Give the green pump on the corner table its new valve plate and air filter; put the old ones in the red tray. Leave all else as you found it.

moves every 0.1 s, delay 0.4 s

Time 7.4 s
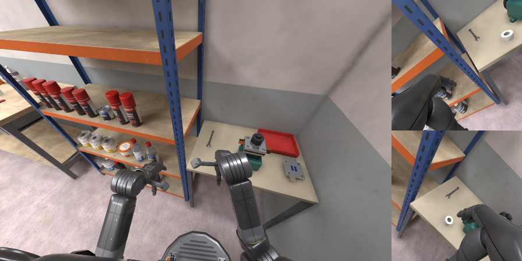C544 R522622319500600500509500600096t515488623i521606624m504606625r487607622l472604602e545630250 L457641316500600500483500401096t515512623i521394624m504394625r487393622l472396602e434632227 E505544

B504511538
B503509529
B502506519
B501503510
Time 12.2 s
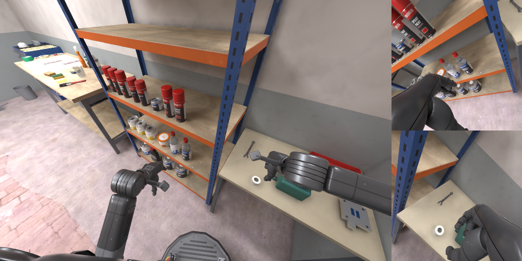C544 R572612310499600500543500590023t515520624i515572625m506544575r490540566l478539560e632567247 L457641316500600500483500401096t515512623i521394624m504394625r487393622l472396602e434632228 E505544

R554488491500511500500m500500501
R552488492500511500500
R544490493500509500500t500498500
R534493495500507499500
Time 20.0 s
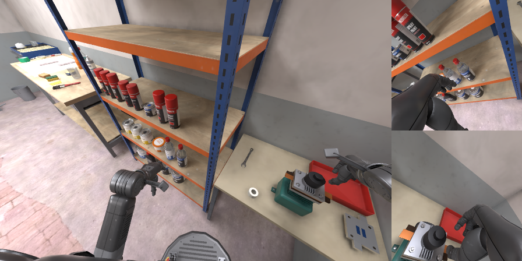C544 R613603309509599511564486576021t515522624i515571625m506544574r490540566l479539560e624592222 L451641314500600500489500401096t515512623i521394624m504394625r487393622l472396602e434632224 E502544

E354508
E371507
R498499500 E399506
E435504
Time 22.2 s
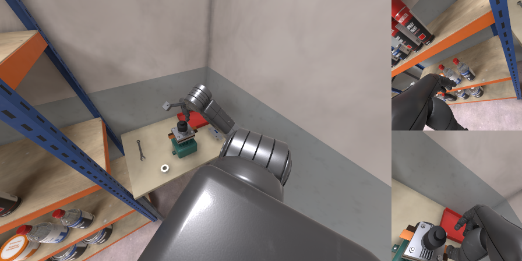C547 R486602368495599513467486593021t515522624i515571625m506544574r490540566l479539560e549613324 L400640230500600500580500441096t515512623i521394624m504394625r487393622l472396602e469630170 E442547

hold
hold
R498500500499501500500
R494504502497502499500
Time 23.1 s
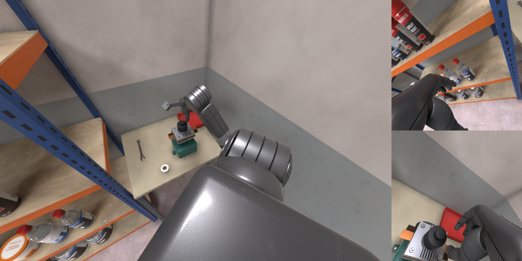C547 R485603369496599511468489594021t515522624i515571625m506544574r490540566l479539560e540616322 L400640230500600500580500441096t515512623i521394624m504394625r487393622l472396602e469630171 E442547

R496508501
hold
hold
hold
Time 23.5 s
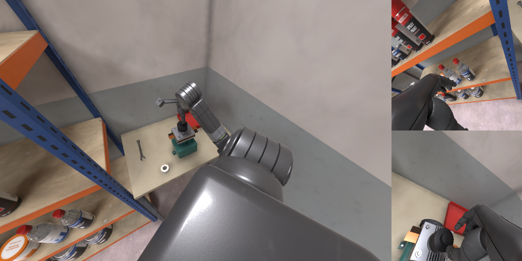C547 R480608371500600500473500596021t515522624i515571625m506544574r490540566l479539560e536616324 L400640230500600500580500441096t515512623i521394624m504394625r487393622l472396602e469630170 E442547

R499505499t500501500i500499500
R499510499
R500512499
R499510500501501499500t500503500i500498500
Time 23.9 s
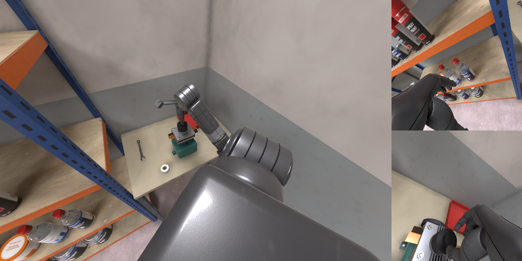C547 R480610372500600500473500596021t515522624i515571625m506544574r490540566l479539560e536616324 L400640230500600500580500441096t515512623i521394624m504394625r487393622l472396602e469630170 E442547

R499506500501503499500t500505500i500495500
R498502500500504500500
R499499500500501500500t500504500i500495500
R499499500500494500500t500499500i500495500
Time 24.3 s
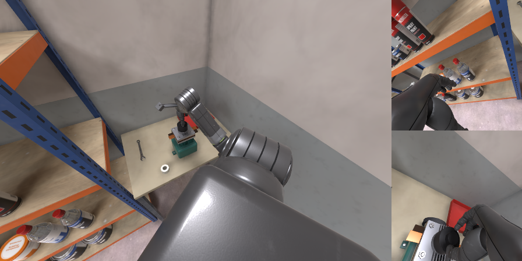C547 R480614372500600500474500596019t515523624i515570625m506544574r490540566l479539560e538618321 L400640230500600500580500441096t515512623i521394624m504394625r487393622l472396602e469630170 E442547

R499500500500475500500t501504499i500496499
R499500500500458500500t501513497i501488497m500500498r500500498l500500498
R500499499500446500500t502522493i503482493m500500497r500500497l501500497
R500499499500443500500t501523492i504479492m500500497
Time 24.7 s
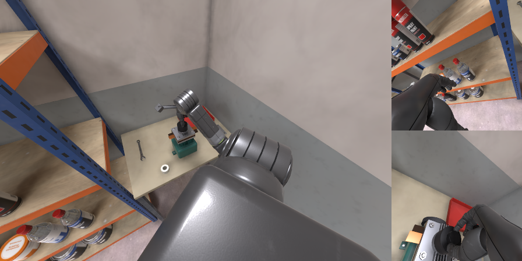C547 R480614372500600500474500597014t515526625i515566626m506544574r490540566l479539560e538618321 L400640230500600500580500441096t515512623i521394624m504394625r487393622l472396602e469630170 E442547

R499499500500443500500t497522493i504478492m500500497r500500497l501501497
R498498499499443501500t494520493i504477491m500500497r500500497e511480521
R498498499499443501500t493520493m500500497l500500498
R498499500500443501500t496521493m500500497r500500497l500500498
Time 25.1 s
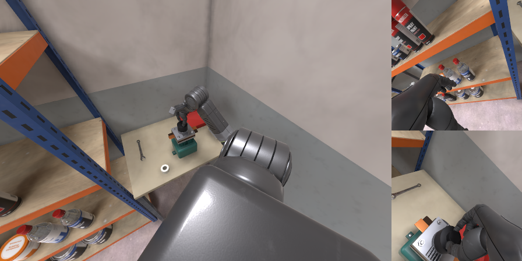C547 R480615372501600500417501555010t521530624i515565625m506544572r490540563l479539557e548614322 L400640230500600500580500441096t515512623i521394624m504394625r487393622l472396602e469630170 E442547

R498499500500443500500e499464535
R498498501500446500500t499517495i503483495m500500498e502454538
R499498501500461500500t500506499i501495499m500500501r500500501
R499498501500478500500t501500500i500501500l500500501e499479515
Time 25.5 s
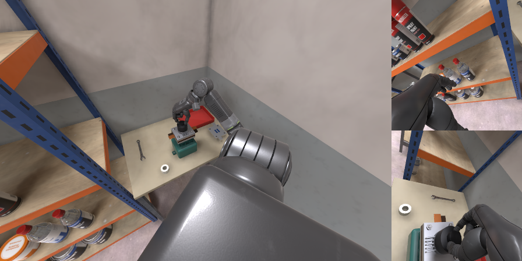C547 R480614371500600500400500493011t516529624i515564625m506544568r490540560l479540555e551605332 L400640230500600500580500441096t515512623i521394624m504394625r487393622l472396602e469630170 E442547

R498499500500489500500t500499500i500501500e498489508
R499499500500496500500t499498500i500501500e505488506
R499500500500516500500t499498500i500502500e517495495
R499500499500538499500t499497499
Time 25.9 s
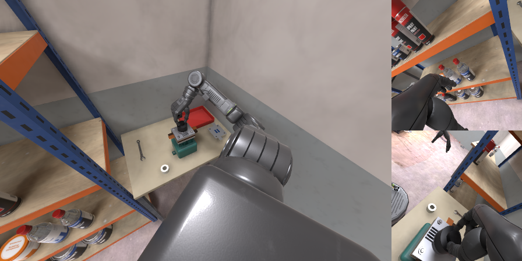C547 R480614371500600500418500442012t517528624i515566625m506544568r490540560l479540554e551593342 L400640230500600500580500441096t515512623i521394624m504394625r487393622l472396602e469630170 E442547

R499499499500553499500
R500499499500557500500t499498500i500501500m500500502r500500502l500500502
R500499499501557500500i500502500r500501503l501499503e514524472
R499499499500557500500m500500502r500501503
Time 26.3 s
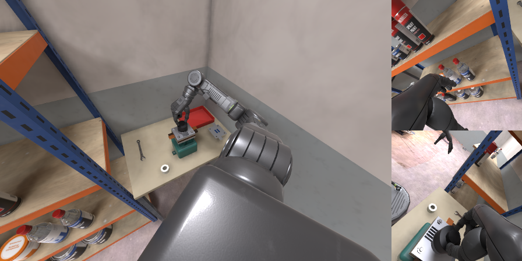C547 R480615371501600500410501457016t516525624i515568625m506544568r490540560l478540555e557591340 L400640230500600500580500441096t515512623i521394624m504394625r487393622l472396602e469630170 E442547

R498499499500556500500m500500502r500500503l501499502
R498499500500556500500m500500502l500500502e490516491
R498500500501557500500m500500502r500500502
R498499500501555500500t500503500i500497500m500500503
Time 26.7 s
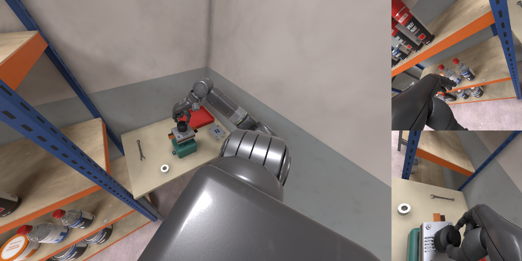C547 R480614371501600500408501539019t515523624i515570625m506544570r490541563l479539557e563599330 L400640230500600500580500441096t515512623i521394624m504394625r487393622l472396602e469630170 E442547

R498499500501540500500t500505500i500495500l500500501
R498499500500522500500
R499500500500510499500t500504500i500495500
R499499500500504499500t499500500i500499500
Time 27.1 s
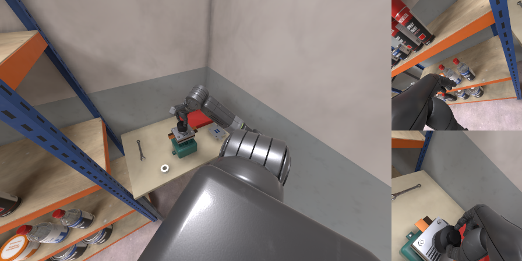C547 R480614371500600500450500587019t515523624i515570625m506544573r490540565l479539559e557605329 L400640230500600500580500441096t515512623i521394624m504394625r487393622l472396602e469630170 E442547

R499500500499484499500t500509498i501491498m500500499r500500499l500500499
R499500500499462499500t501517495i502483494m500500497r500500497l501500497
R499500500500447500500t502522493i503478492
R499499499500443500500m500500497r500500497l501501497e524485499
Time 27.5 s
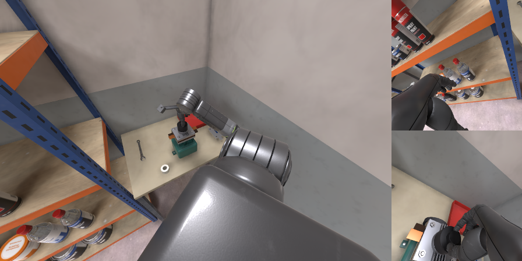C547 R480614371500600501470499596014t515527624i515566626m506544574r490540566l479539560e553606330 L400640230500600500580500441096t515512623i521394624m504394625r487393622l472396602e469630170 E442547

R499499500500442501500t502522493i504479492m500500497r500500497l501500497
R499499500500443501500m500500497
R499499500500443501500m500500497r500500497l500500498e499479519
R499499500500442500500
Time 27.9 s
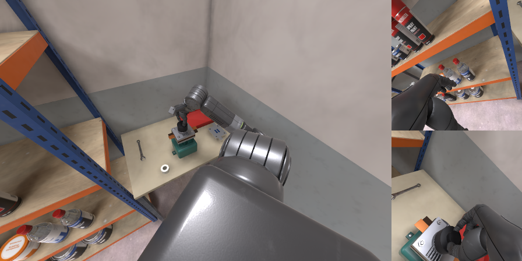C547 R480614371501600500417501555011t516528624i515564625m507544571r491540562l479539556e562601329 L400640230500600500580500441096t515512623i521394624m504394625r487393622l472396602e469630170 E442547

R499499500499442500500t501522493m500500497r499500497l500500498
R499499500499445500500t501517495i502484495l500500499
R499499500499461500500t500506499i500494499m500500501r500501500
R499499500500478500500t500499500i500501500r501500502l500500501
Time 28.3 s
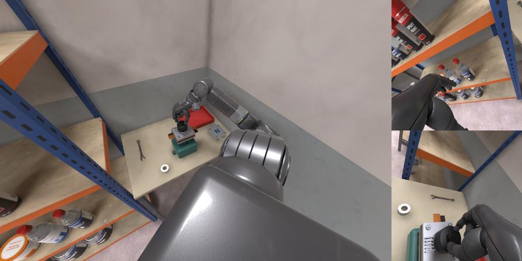C547 R480614371501600501401501483011t516528624i516564625m507544568r491540559l479539554e562593336 L400640230500600500580500441096t515512623i521394624m504394625r487393622l472396602e469630170 E442547

R499499500500489500500t500499500i500501500
R499499500500496500500t499498500i500501500
R499500499500516500500t499498500i500501500e509508491
R499500499500538500500t499497500i500502500
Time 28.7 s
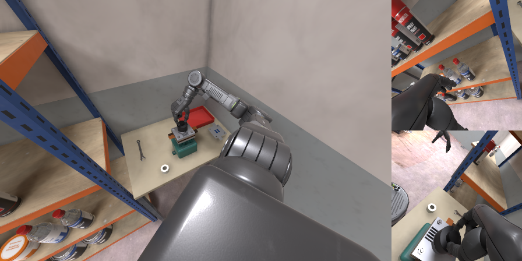C547 R480614371501600500418500442012t516527624i516566626m507544567r491541559l479539553e556585344 L400640230500600500580500441096t515512623i521394624m504394625r487393622l472396602e469630170 E442547

R500500499500552500500
R500499499500557500500t500499500e521522471
R499499499501557500500m500500501r499500501l500500501
R498499499501557500500m500500502r499500502l500500502
